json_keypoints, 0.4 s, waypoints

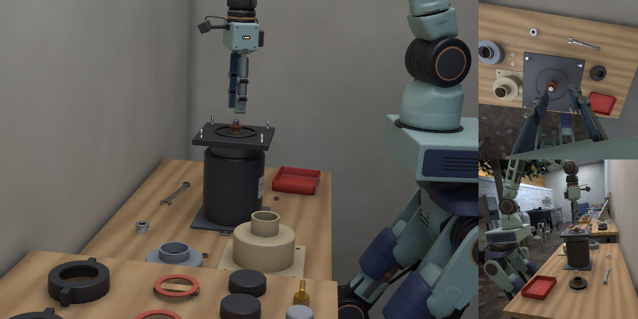R 458 -76 285, 1 -1 -100, 23 -97 1, 48. Camera 507 1360 571, -4 -96 -28, -100 3 4
{"arm": {"points": [457.5, -74.9, 405.3, 450.3, -43.2, 284.9, 465.8, -109.3, 285.7]}}

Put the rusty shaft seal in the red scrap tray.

{"arm": {"points": [458.7, -56.4, 383.8, 450.8, -23.9, 263.6, 466.6, -90.0, 263.9]}}
